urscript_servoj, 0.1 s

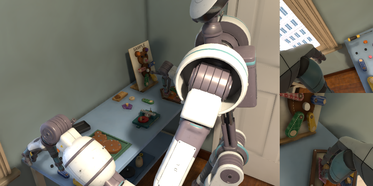R joints -1 24 26 109 -7 -93 67, 406 -665 54, 1 -1 -100, 5 -100 1, 9, tips 21 43 153, 34 73 154, 9 71 154. L joints 23 31 6 116 31 -91 8, 624 397 241, 0 0 -100, -100 0 0, 119, tips 21 13 152, 30 -130 154, 6 -130 154. Torso joints 553. Base. Camera -65 1046 1045, 32 -81 -50, -94 -34 -4
servoj([-0.0218, 0.4270, 0.4508, 1.9024, -0.1237, -1.6154, 1.1655]) # right
rq_move(236) # right
set_thumb([0.021, 0.043, 0.153]) # right
set_index([0.034, 0.073, 0.154]) # right
set_middle([0.009, 0.071, 0.154]) # right
servoj([0.4073, 0.5453, 0.1057, 2.0184, 0.5397, -1.5872, 0.1439]) # left
rq_move(0) # left
set_thumb([0.021, 0.013, 0.152]) # left
set_index([0.030, -0.130, 0.154]) # left
set_middle([0.006, -0.130, 0.154]) # left
set_torso([0.553])
set_base([0.000, 0.000, 0.0000])

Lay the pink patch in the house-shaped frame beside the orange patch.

servoj([-0.0145, 0.4260, 0.4468, 1.8950, -0.1281, -1.6257, 1.1678]) # right
rq_move(255) # right
set_thumb([0.022, 0.050, 0.150]) # right
set_index([0.033, 0.068, 0.153]) # right
set_middle([0.009, 0.067, 0.153]) # right
set_base([0.000, 0.000, 0.0001])
